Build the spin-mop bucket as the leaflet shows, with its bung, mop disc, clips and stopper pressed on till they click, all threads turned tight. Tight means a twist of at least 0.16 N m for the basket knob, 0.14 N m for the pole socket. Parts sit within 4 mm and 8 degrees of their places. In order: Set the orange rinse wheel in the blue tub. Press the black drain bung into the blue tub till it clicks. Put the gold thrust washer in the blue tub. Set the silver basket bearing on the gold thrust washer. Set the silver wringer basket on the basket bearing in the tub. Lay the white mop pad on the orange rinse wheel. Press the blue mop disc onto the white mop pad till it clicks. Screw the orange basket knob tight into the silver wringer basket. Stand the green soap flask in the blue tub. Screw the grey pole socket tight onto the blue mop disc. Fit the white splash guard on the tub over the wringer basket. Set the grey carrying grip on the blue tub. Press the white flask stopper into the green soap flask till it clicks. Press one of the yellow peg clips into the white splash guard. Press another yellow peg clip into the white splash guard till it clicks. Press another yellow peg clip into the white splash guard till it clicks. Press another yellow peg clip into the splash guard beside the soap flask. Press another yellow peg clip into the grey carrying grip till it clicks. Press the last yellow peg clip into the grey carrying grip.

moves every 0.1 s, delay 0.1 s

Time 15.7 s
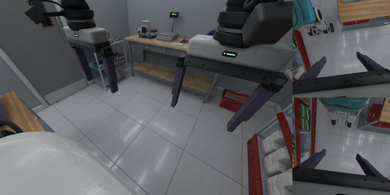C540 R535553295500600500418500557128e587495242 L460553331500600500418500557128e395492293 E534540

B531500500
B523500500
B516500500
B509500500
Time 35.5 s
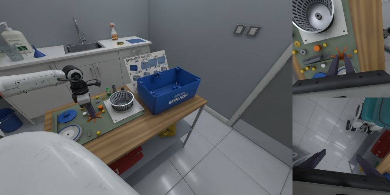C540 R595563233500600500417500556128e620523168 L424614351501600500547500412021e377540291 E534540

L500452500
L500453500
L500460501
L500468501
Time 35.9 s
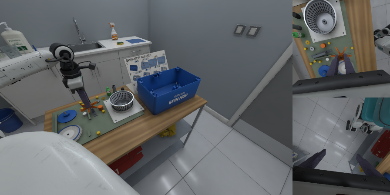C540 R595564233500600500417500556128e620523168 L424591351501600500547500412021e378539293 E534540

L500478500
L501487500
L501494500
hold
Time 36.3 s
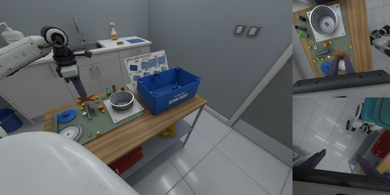C540 R595564233500600500417500556128e620523168 L424584351501600500547500412021e379539294 E534540

hold
hold
B507500495
B519500486
L501501502 B533499476
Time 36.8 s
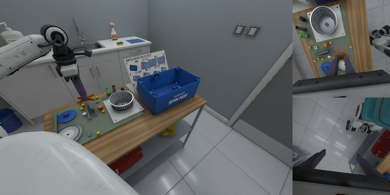C540 R595563233500600500417500556128e621523169 L424584351501600500547500412021e381539297 E534540

L502501503499500501500 B544499468
B553498462
R501500500 L501500501 B558498458
B560498456
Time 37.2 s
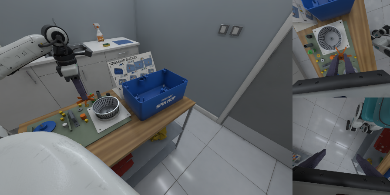C540 R595563233500600500417500556128e622523169 L424584351500600500547499412021e383539300 E534540

B559497456
B555497459
B548498465
R499500499 B538499472
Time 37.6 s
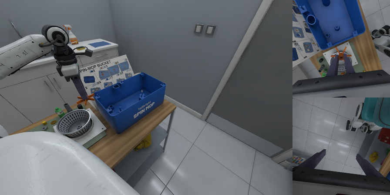C540 R595563233500600500417500556128e621523168 L424584351500600499547499412021e381538298 E534540

B526500480
B513500490
L498499498
hold
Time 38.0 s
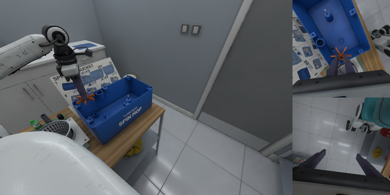C540 R594564233500600500417500556128e620523168 L424584351500600499547499412021e379538294 E534540

hold
hold
hold
hold
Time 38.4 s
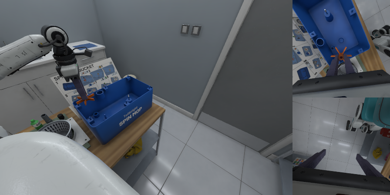C540 R594564233500600500417500556128e620523168 L424584351500600500547500412021e379538295 E534540

L500499500
L500495500
L501492500
L504494501
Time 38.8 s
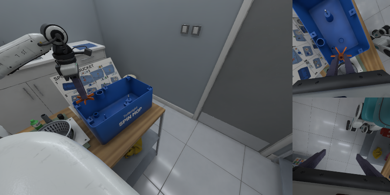C540 R595563233500600500417500556128e620523168 L424582351500600500547500412021e379538295 E534540

L507501503
L511513504500499500500
L513525504
L516536505500499500500
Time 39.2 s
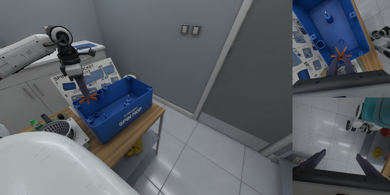C540 R595563233500600500417500556128e620523168 L428587353500600499548499412021e381538298 E534540

L517543506
L517544506501499500500
L515540505501499499500
L511533504500499499500
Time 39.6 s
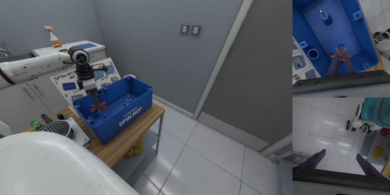C540 R595563233500600500417500556128e620523168 L436606355500600499549500413021e383538302 E534540

L507526503
L505518502
L502511500
hold
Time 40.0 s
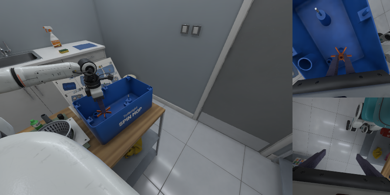C540 R595563233500600500417500556128e620523168 L438615356500600499550499413021e385538304 E534540

L500501500
hold
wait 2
L499501499
L498503499501500500500
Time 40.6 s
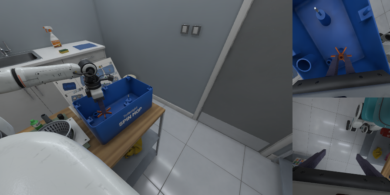C540 R595563233500600500417500556128e620523168 L438616356500600499550499413021e385538304 E534540

L498504499501500499500
L498505500
L499505500
L500505500
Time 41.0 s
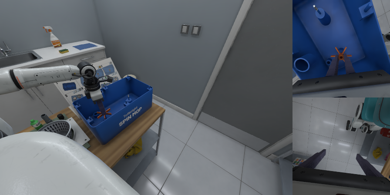C540 R595563233500600500417500556128e620523168 L437618356501600500550499413021e384538303 E534540

L500506500
L500506500
L500505500
L500505500
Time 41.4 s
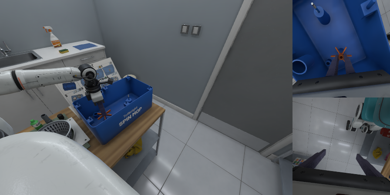C540 R595563233500600500417500556128e620523168 L437620356501600500550500413021e384538303 E534540

L500506500
L500506500
L500505500
L500505500
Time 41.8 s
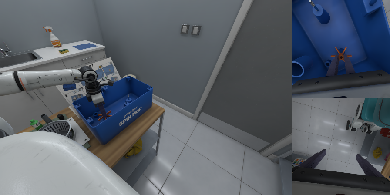C540 R595563233500600500417500556128e620523168 L437623356501600500550500413021e385538304 E534540

L500505500
L500506500
L500506500
L500505500
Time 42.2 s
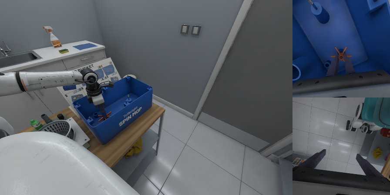C540 R595563233500600500417500556128e620523168 L437625356501600500550500413021e385538304 E534540

L500505500
L500504500
L500502500
hold
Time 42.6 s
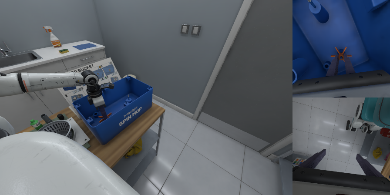C540 R595563233500600500417500556128e620523168 L437627356501600500550500413021e385538304 E534540

hold
L500500500500500500520
hold
hold
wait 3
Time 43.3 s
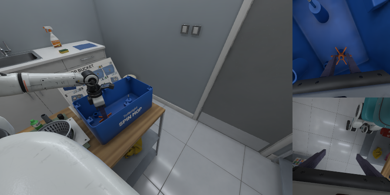C540 R595563233500600500417500556128e620523168 L437627356501600500550500413041e385538304 E534540

hold
L500495500
L500488500
L497478500
L493468501500501500500
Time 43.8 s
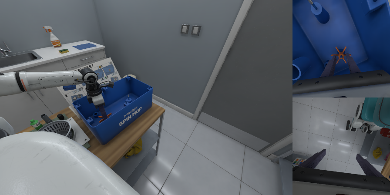C540 R595563233500600500417500556128e620523168 L436620356501600500550500413041e384538303 E534540

L486462501
L479459501500502500500
Re500500501 L473459501500503500500e491503486
L469459502499503501500
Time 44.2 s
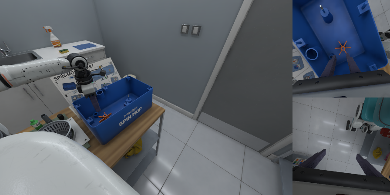C540 R595563233500600500417500556128e620523168 L428604356501600501547500412041e380538297 E534540

L470463502499503501500
L472468502500503501500
L470476502500503501500
L466485502500503500500
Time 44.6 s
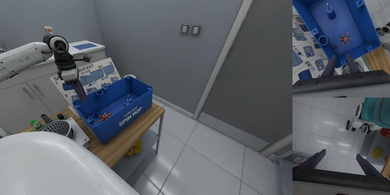C540 R595563233500600500417500556128e620523168 L413588357501600500542500409041e378538293 E534540

L459494503500504500500
L451500503500505501500e496504489
L447504503500505501500
L447507503500505501500
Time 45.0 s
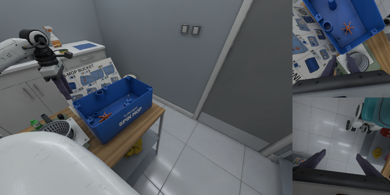C540 R595563233500600500417500556128e620523168 L394588358501600500536500407041e376539287 E534540

L449508503500505501500
L451508504500505501500
L458510503500504501500
L466513502500504501500e501502500
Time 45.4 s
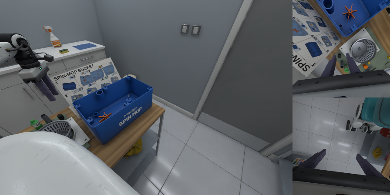C540 R595563233500600500417500556128e620523168 L373592359501600500530499404041e375539286 E534540

L473520502e501505501
L479526502501502501500e500503500
L487528501
L493527500500501501500
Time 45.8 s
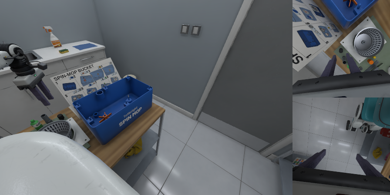C540 R595564233500600500417500556128e620523168 L363603360501600500526500403041e375540286 E534540

L497521500
L500513501
hold
L500501500
